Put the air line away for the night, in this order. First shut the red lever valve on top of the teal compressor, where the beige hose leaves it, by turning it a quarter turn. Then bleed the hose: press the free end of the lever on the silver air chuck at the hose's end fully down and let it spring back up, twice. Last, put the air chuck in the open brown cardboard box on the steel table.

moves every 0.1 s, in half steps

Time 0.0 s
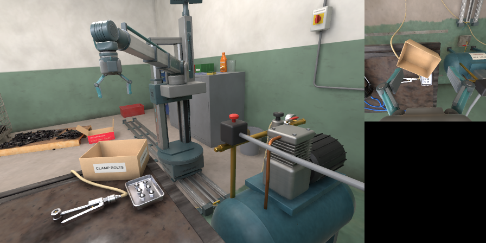C517 R431526434500600500589500546096e437473458

R500500500500500500460
R525502504500506500460
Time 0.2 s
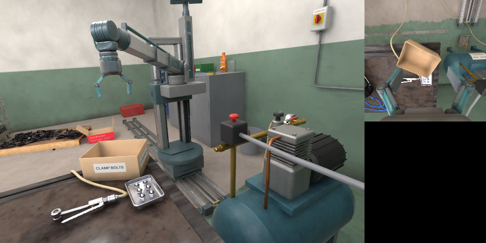C517 R431526434500600500589500546096e437473458

R562508510500514500460
R604512516500522500500
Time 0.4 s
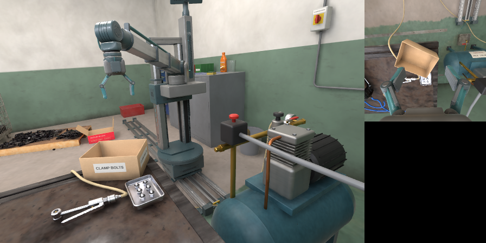C517 R436526435500600500591500542083e440473458

R628516518500526500460
R639516520500528500467
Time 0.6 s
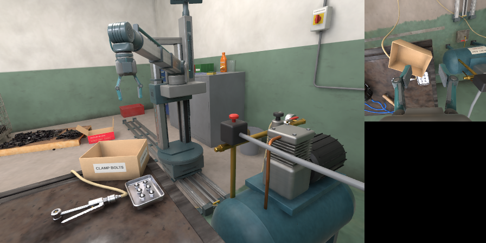C517 R447528437500600500594500535056e450474460

R643516521500530500500
R645516521500530500500
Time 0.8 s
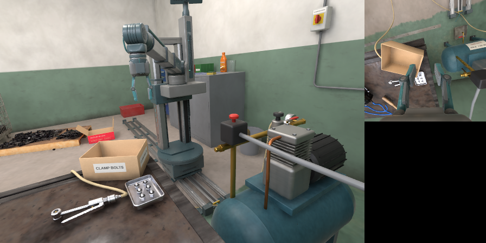C517 R456529438500600500596500529044e460476462

R645516521500532500500
R643518521500532498500
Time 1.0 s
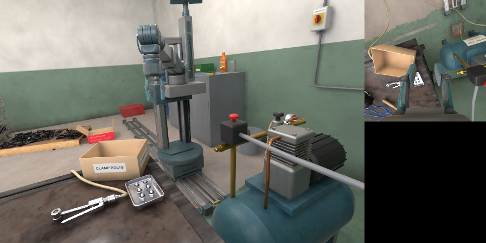C517 R472530440499600500598501517044e471477464

R643518521500532498500
R643518521500530498500
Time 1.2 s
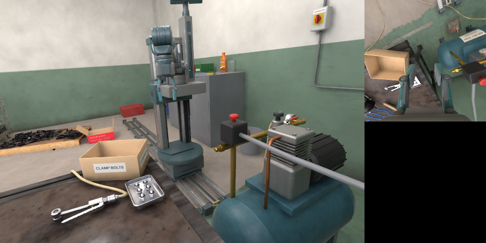C517 R483532442500600500600500508044e482478467

R643516521500530500500
R643516521500530500500
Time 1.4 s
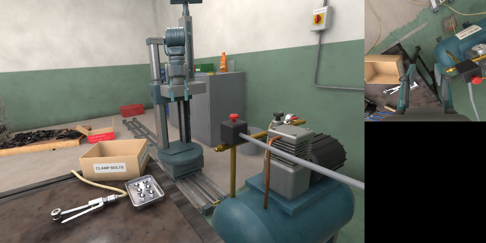C517 R493533444500600500600500502044e492480468

R643516521500530500500
R643516519500530498500
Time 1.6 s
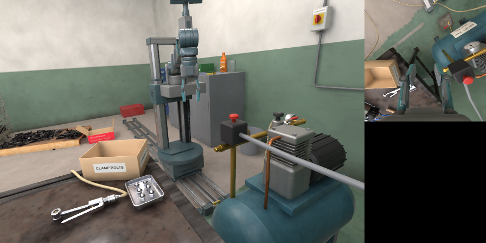C517 R508535446499600500600501491044e503481470

R643516519500530498500
R643516521500530498500
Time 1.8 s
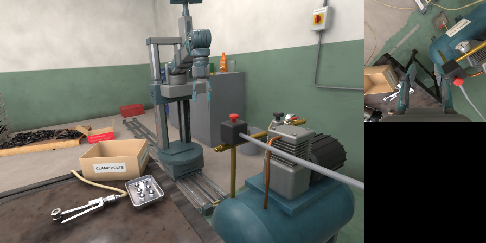C517 R519536448500600500598500482044e513482472

R645518521500530500500
R645518521500530500500
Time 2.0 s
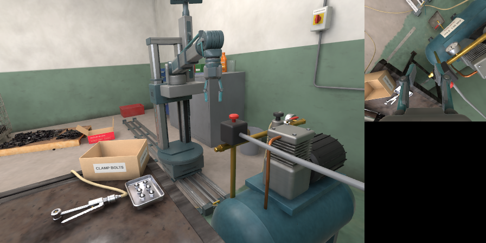C517 R532537450499600500596500473044e524483474

R643518521500532500500
R643516521500532498500
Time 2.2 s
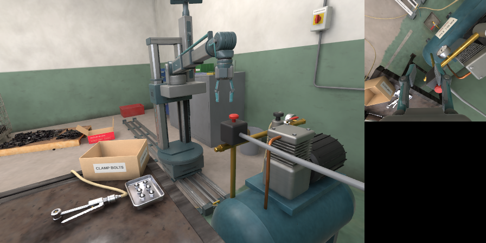C517 R544539451499600500594501465044e535485475

R643516521500532498500
R643516521502530498500
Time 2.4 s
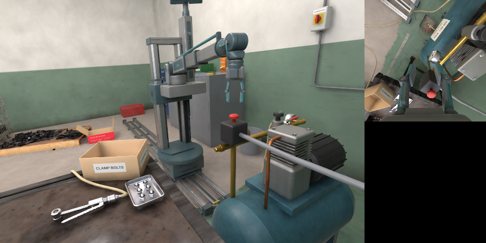C517 R555540453499600500590500456044e545486477

R643516521502530498500
R643516521500530498500
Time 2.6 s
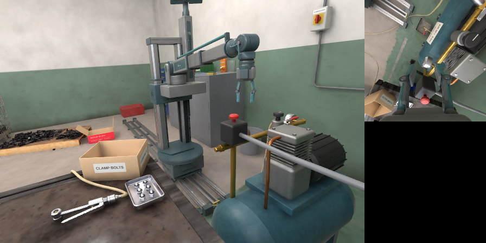C517 R567542455500600500586500448044e555487478

R643516521500530500500
R643518521500530500500
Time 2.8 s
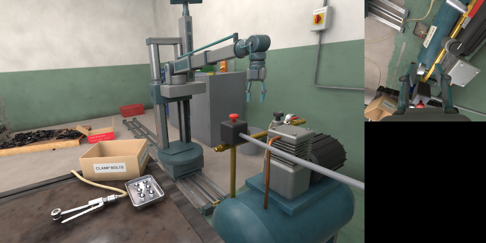C517 R579543457500600500581500441044e566488479

R645518519500530500500
R643518519500530498500
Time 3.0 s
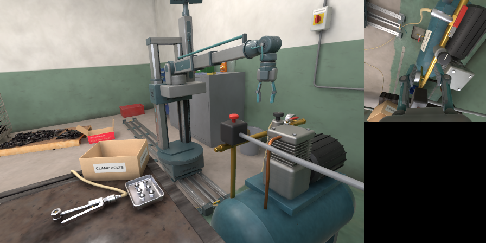C517 R592545459499600500575500434044e577489480

R643518521500532498500
R643522521500532498500
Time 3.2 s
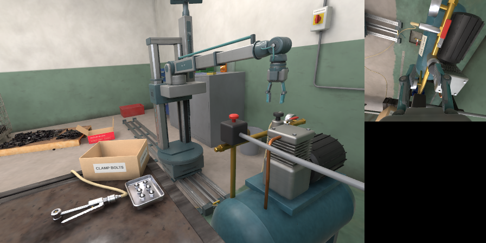C517 R600546460500600500571500429044e588491481

R641530522500534500500
R633542519500534500500
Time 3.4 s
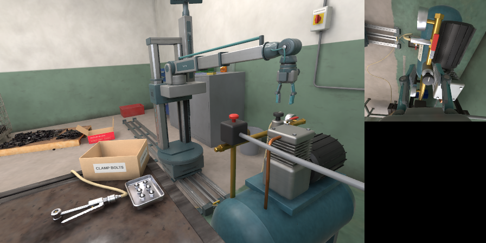C517 R615549462500600500562500421044e599493483

R616556518500534500500
R587564512500530498500
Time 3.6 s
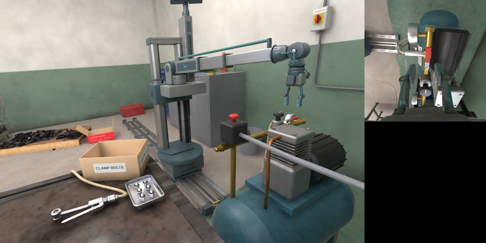C517 R625553464499600500554500416044e608496484

R556566509500524498500
R527552504500516498500
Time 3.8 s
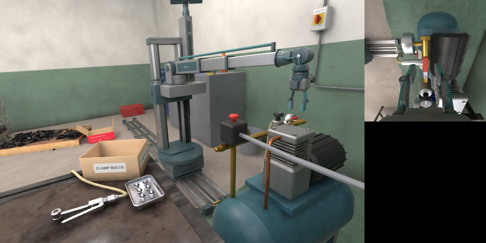C517 R629559464500600500547500412044e614501484

R511532502
hold
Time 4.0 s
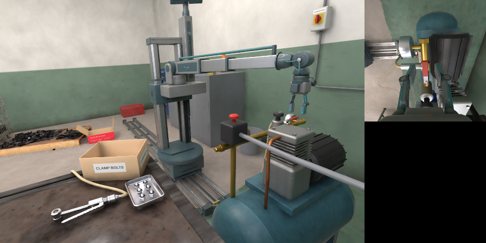C517 R630561465500600500546500411044e615504484

hold
hold
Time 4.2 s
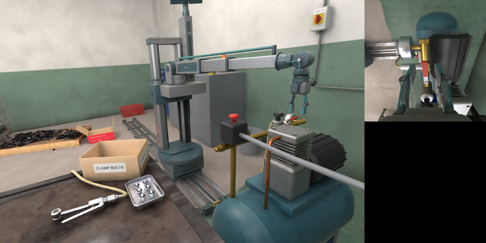C517 R630562465500600500545500411044e615505484

R491516497
R485532492
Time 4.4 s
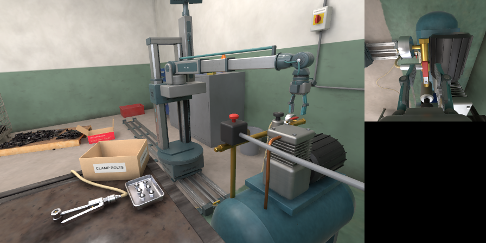C517 R630562465500600500546500411044e614505484

R480546491
R480546491502498502460
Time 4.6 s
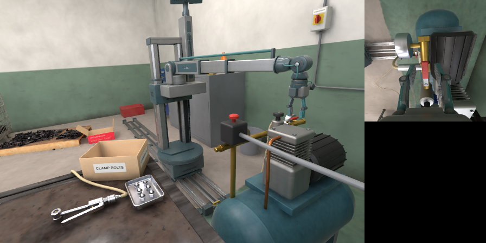C517 R628567464500600500546500411044e613508484

R485532494500498502460
R491518495500498500460
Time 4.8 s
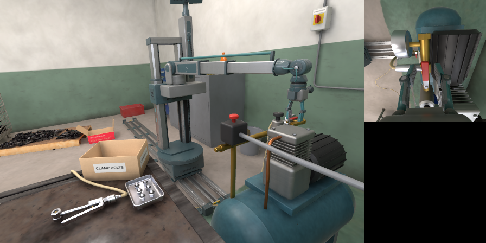C517 R627569463500600500546500411040e612511483

R498508498500500500500
R500504498500500500465
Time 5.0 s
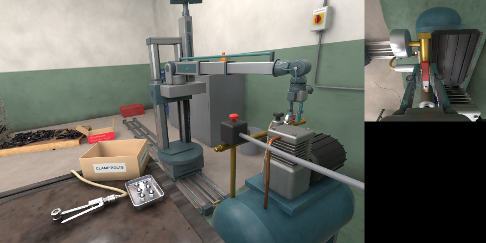C517 R626570463500600500546500411016e611512483

hold
hold
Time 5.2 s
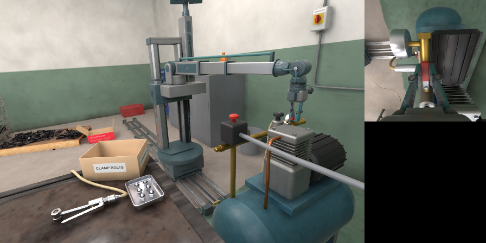C517 R626570463500600500546500411015e612512483

hold
hold
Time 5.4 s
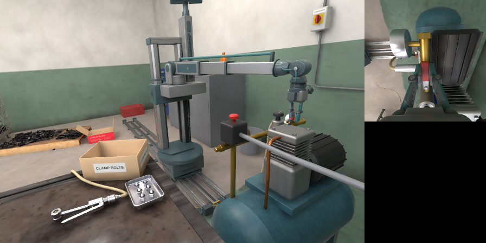C517 R626570463500600500546500411015e612512483

R498500502500490500500
R495500507500480500500
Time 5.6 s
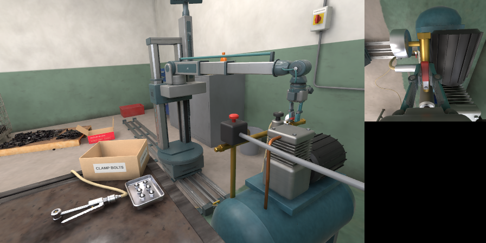C517 R626570463500600500546500411015e612512483

R492500513500464500500
R487500518500450500500
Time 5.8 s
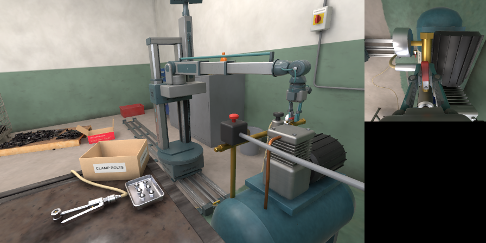C517 R626570464500600500551500414014e611512483

R483500521500442500500
R481500519500440500500
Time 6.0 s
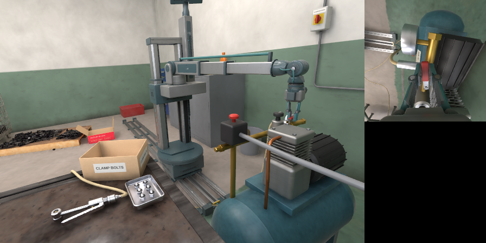C517 R625570465500600500562500422014e610512485

R481500519500440500500
R479500518502440500500
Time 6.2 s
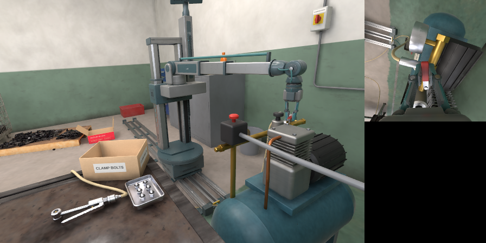C517 R624570467500600499575500434014e609512487

R478500516502440500500
R476500514502440502500
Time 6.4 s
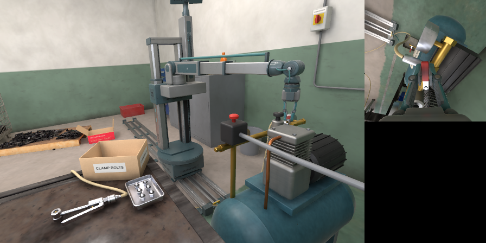C517 R622570468500600500584500446014e607512488

R476500512502440502500
R473500510500440500500
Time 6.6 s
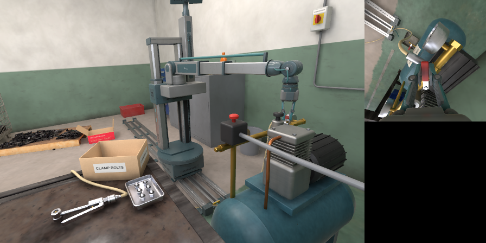C517 R620570469500600500591500459015e606512489

R473500508500440500500
R473500506500440500500
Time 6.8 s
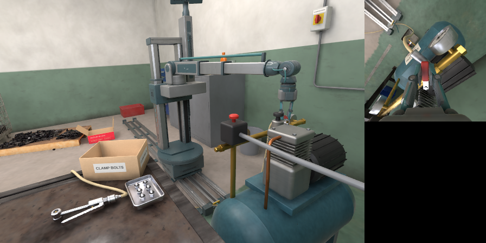C517 R619570469500600499596499473015e604512490

R472500504502442502500
R472500503502442502500
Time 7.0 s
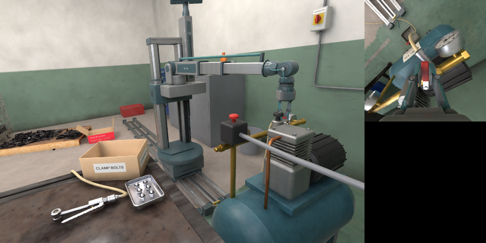C517 R617570470500600500599500487015e602512490

R472500501500442502500
R471500499500440502500
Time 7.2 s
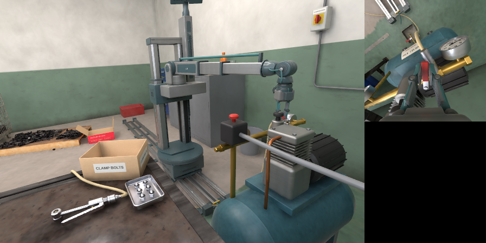C517 R615570470500600500600500498015e601512490

R471500497500440502500
R471500495500440502500
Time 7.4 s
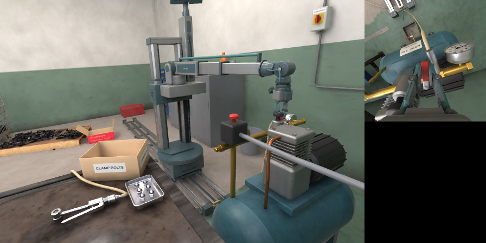C517 R613570470500600500599500517015e599512490

R472500492500442502500
R472500492500442502500
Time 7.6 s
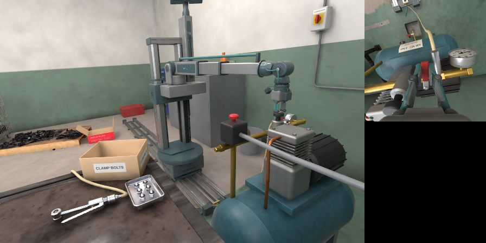C517 R612570469500600500596500527015e597512490

R476500492500448502500
R478500491500456502500
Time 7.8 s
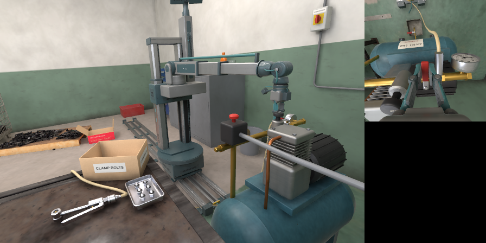C517 R610570469500600500590500543015e596512490

R485500492500470502500
hold
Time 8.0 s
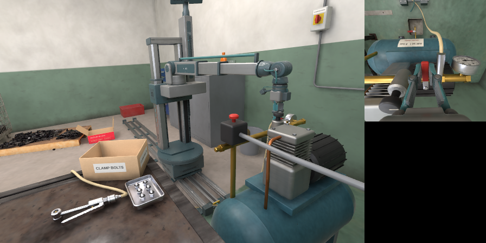C517 R609570468501600500588499548015e595512489

hold
hold
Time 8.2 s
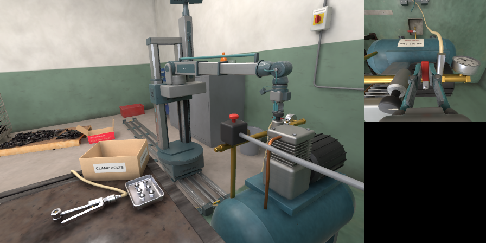C517 R609570468501600500588499548015e595512489

hold
R491500497500490502535
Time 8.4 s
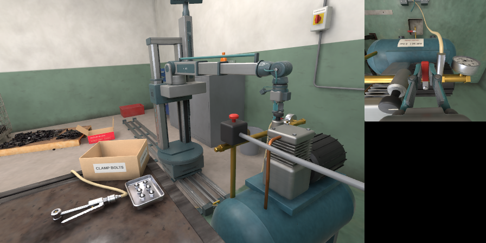C517 R609570468501600500588499548015e595512489

R491498497
R491496497
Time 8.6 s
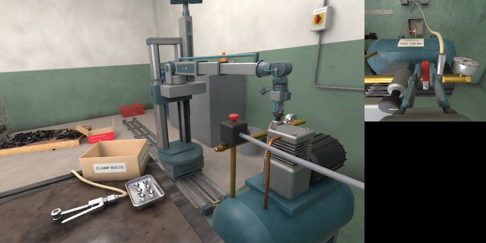C517 R609570468500600500587500549021e595512489

R491488497
R498460500
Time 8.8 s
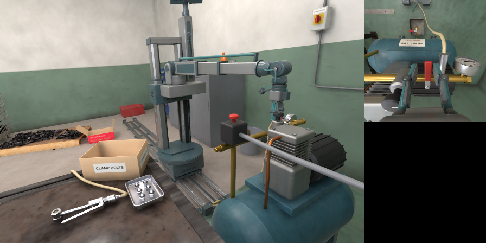C517 R608569468500600500586500551043e594512488

R500430500
R500398500
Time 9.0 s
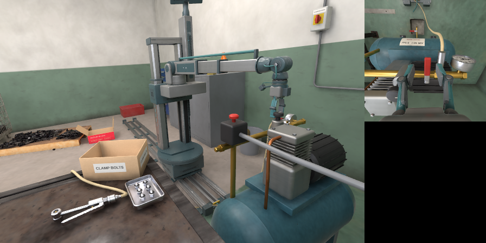C517 R608563468500600500586500552050e594508489

R500376500
R500368500
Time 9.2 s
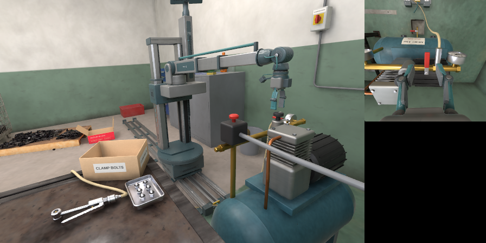C517 R608552468500600500585500552050e594499489

R500368500
R500380500
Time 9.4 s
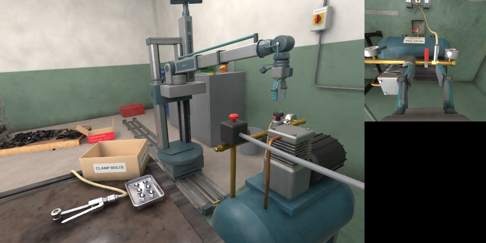C517 R608541468500600500585500552050e594489488

R500398500
R500434500
